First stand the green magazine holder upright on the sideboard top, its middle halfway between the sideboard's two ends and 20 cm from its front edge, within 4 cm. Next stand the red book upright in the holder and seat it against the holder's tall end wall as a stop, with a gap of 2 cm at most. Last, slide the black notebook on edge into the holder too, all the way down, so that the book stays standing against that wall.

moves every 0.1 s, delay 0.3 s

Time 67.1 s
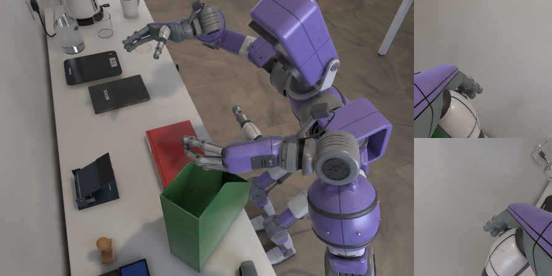C550 R453645453446522419418505557096t515488623i521606624m504606625r487607622e506684532 L505617354442518579579489561096t515512623i521394624m504394625r487393622e576674310

hold
R500497500e501496502 L500497500
R501491500e503487504 L501491500e502491500
R501482500e505478505 L502483500e504483500
R501476501500500501500e504473504 L502476501500500501500e504476501
R501472501e500474500 L501472501e500474501
R501477500e500478499 L501476500e499477502
R500478500e502478500 L500479500e501479502
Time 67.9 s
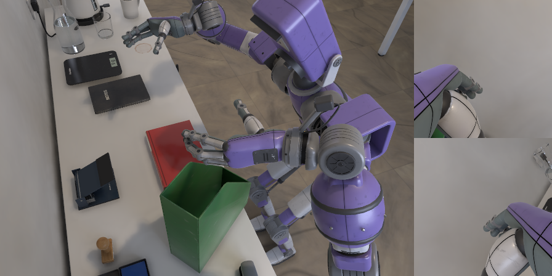C550 R454639453446521419418505557096t515488623i521606624m504606625r487607622e507679533 L505611354442518579579489561096t515512623i521394624m504394625r487393622e577670310

R500477500e504476501 L501478500e503477502
R500477500e505475502 L500477500e504476502
R500478500e505475502 L500477500e505476502
R500480500e505477501 L499479500e505478502
R499483500e507478502 L498484499e506481502
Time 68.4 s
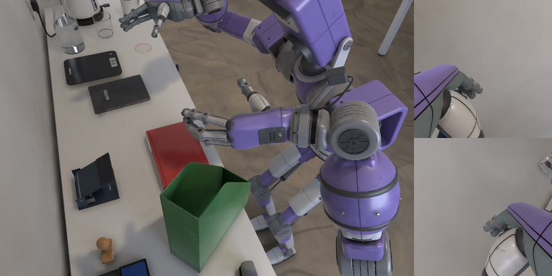C550 R454625453445521419418504557096t515488623i521606624m504606625r487607622e508664534 L506597354442518579579489561096t515512623i521394624m504394625r487393622e578655311

R498491499500500499500e509482504 L497491499e508486502
R498500499 L497500499500500499500
R499502499
hold
hold
